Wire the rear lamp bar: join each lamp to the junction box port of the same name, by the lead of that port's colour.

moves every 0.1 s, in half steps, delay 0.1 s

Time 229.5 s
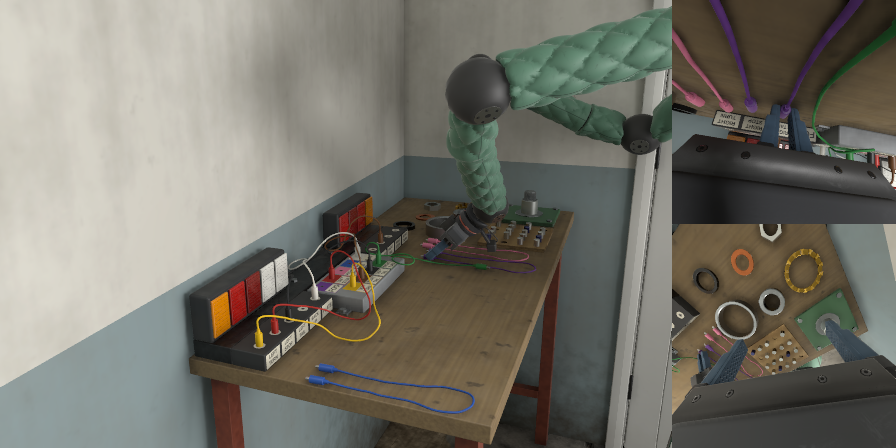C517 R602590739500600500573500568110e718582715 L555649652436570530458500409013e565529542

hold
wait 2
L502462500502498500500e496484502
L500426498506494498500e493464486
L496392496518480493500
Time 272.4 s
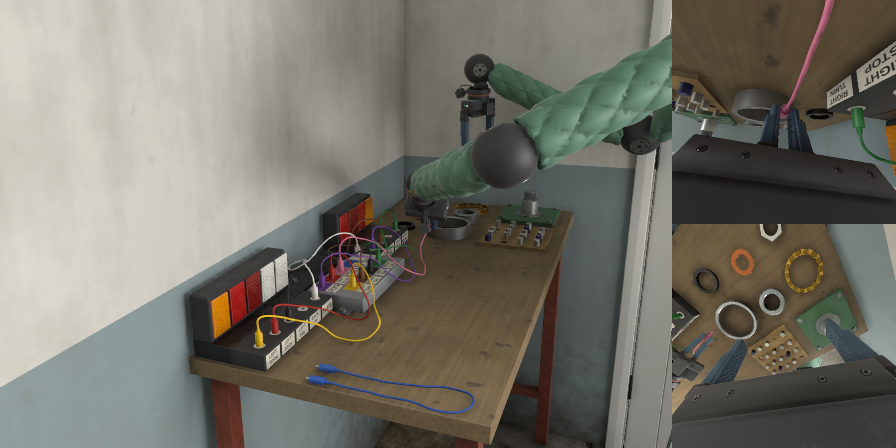C517 R602590739500600500573500568110e718582715 L560637685516573566408487537013e575556531

L486422495489540583500
L478432493483544585500
L467440490479544584500
L455448487473546582500e484462527
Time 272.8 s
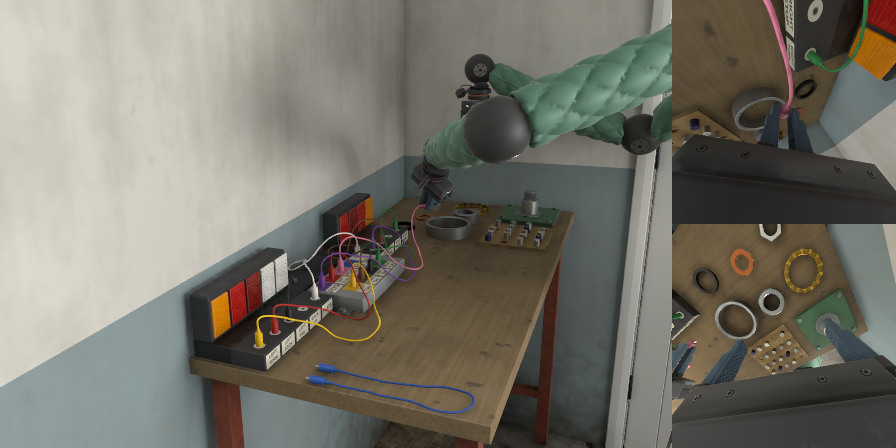C517 R602590739500600500573500568110e718582715 L556622684489580559444446563013e571544529

L445458484467544578500e484462531
L437474480459544575500e484464539
L434488478455544573500e487472545
L436510478448542569500e489480553
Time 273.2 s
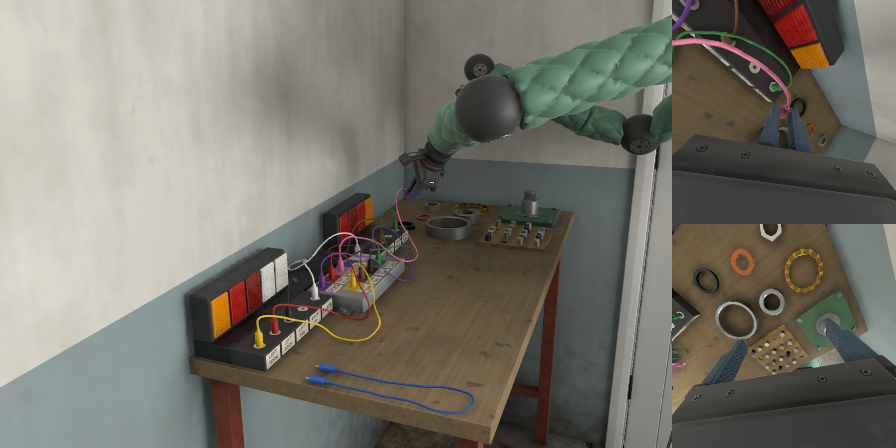C517 R602590739500600500573500568110e718582715 L543615680461579547501450586013e567536532

L443530480446538564500e494494559
L461552484449532553500e498510566
L483566491460524539500e504526564
L496566496477512522500e507534552
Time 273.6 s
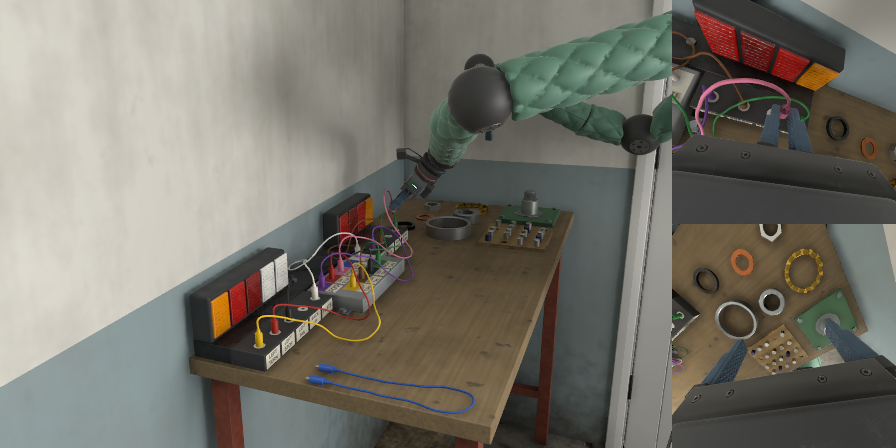C517 R602590739500600500573500568110e718582716 L533623677439573532538491592013e566533540

L498550498493504508500e507530540
L498530500498500502500
L496510500
hold
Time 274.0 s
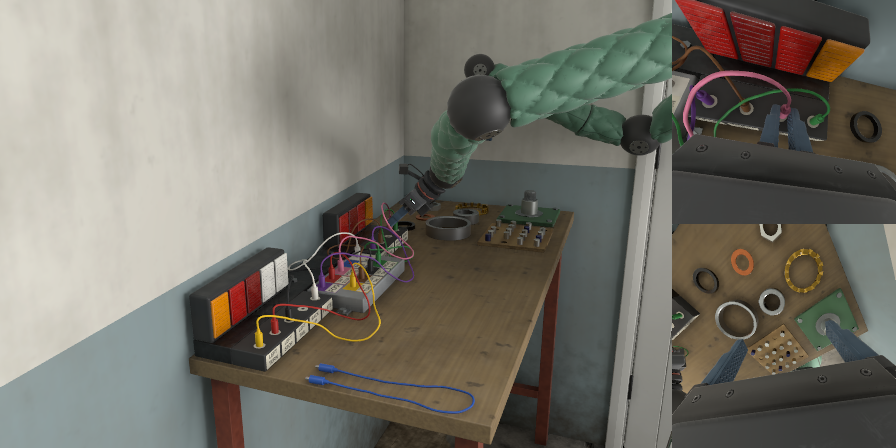C517 R602590739500600500573500568110e718582715 L531633677435571529541500591013e567537546

hold
hold
L500504502
L498510504
L498510502
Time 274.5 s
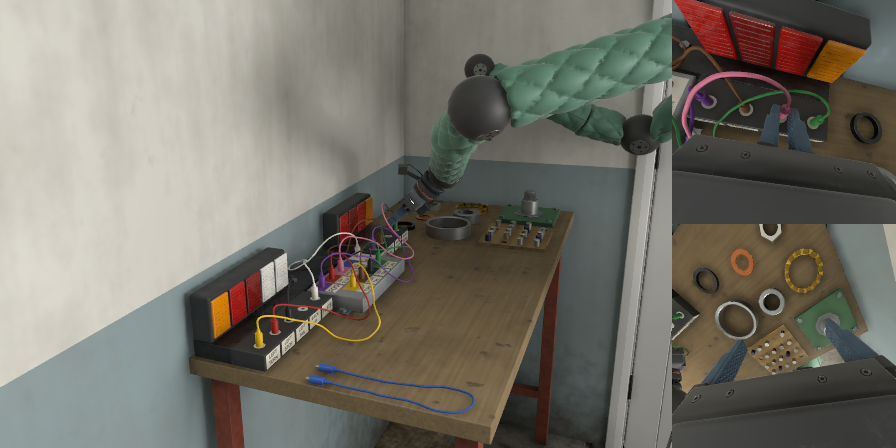C517 R602590739500600500573500568110e718582716 L531633677436571529541500591013e567537547

L500506500
L504508500
L504510500
L504514500
